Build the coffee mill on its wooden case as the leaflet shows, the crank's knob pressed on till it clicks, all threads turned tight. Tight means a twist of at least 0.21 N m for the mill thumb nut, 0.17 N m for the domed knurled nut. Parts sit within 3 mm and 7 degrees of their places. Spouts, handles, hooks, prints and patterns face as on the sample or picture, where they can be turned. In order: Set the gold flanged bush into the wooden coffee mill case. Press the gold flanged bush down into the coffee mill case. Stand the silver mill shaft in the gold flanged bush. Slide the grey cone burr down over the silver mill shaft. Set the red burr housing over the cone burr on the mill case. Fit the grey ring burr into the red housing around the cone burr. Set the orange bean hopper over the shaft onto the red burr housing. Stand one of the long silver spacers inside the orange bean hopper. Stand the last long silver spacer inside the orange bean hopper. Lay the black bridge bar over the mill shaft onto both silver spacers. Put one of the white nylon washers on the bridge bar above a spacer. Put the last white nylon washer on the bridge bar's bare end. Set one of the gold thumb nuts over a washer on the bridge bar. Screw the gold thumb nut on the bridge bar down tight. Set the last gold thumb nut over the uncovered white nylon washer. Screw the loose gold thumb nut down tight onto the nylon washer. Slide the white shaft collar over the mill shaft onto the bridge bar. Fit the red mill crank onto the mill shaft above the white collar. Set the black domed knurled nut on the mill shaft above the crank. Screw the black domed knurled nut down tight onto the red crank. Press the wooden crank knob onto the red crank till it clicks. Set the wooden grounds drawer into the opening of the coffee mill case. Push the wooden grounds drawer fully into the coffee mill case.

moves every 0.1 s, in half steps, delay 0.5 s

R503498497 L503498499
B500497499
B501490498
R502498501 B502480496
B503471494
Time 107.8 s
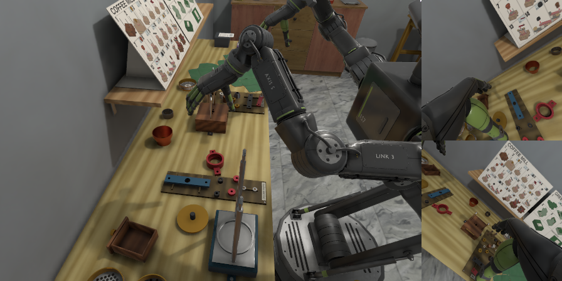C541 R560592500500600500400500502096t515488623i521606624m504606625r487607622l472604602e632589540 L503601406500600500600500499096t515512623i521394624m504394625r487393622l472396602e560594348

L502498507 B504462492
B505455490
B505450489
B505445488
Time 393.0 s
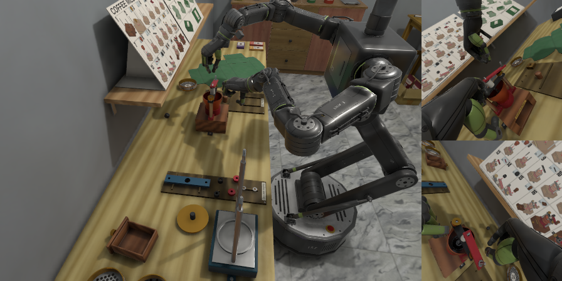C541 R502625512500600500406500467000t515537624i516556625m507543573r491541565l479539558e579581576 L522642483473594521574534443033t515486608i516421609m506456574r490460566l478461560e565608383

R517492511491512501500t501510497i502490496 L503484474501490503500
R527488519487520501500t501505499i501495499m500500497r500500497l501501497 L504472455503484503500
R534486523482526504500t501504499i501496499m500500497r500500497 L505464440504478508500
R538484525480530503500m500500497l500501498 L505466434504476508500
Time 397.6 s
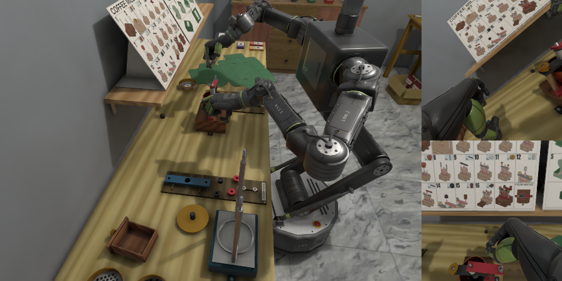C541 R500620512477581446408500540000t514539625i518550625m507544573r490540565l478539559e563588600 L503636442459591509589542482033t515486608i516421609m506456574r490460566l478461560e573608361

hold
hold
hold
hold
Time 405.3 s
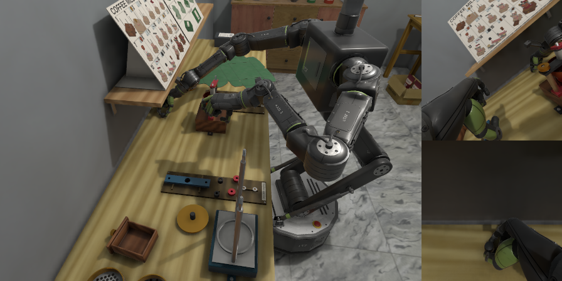C541 R442681510477581446408500539009t515529624i515563625m507544565r491540558l479539553e538615562 L503636442459591509589542482033t515486608i516421609m506456574r490460566l478461560e573608361

R575440528500490500500r500502499l500501499
R577436535500488500500
R579436535500490500500
R577436535501490498500
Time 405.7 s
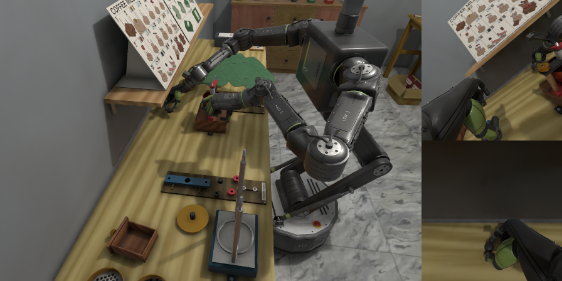C541 R453674509477581446408500539009t515529624i515563625m507545563r490541557l478541552e542613573 L503636442459591509589542482033t515486608i516421609m506456574r490460566l478461560e573608361

R575436534501488498500e560456556
R575436534500488500500e564456551
R577438535500490500500
R573440533501490498500
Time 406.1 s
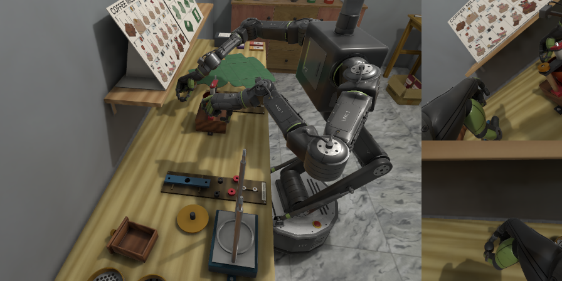C541 R469661516480581444406499533010t515529624i515563625m507545563r490543556l478542551e551606589 L503636442459591509589542482033t515486608i516421609m506456574r490460566l478461560e573608361

R567446531501490498500
R553456524500490500500
R535470515
R517484506
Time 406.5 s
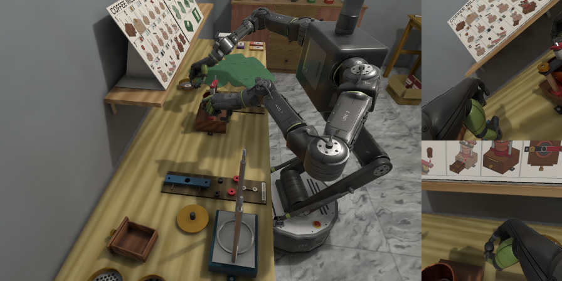C541 R486647524484581443404499526010t515529624i515563625m507545563r490543556l478542550e565597602 L503636442459591509589542482033t515486608i516421609m506456574r490460566l478461560e573608361

hold
hold
hold
hold
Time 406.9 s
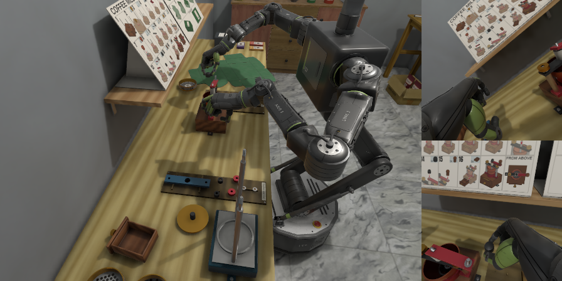C541 R499637530487581443402499520010t515529624i515563625m507545563r490543556l478542550e580593610 L503636442459591509589542482033t515486608i516421609m506456574r490460566l478461560e573608361

B496500495
B484501481
R506496500 B469503464
B458505451
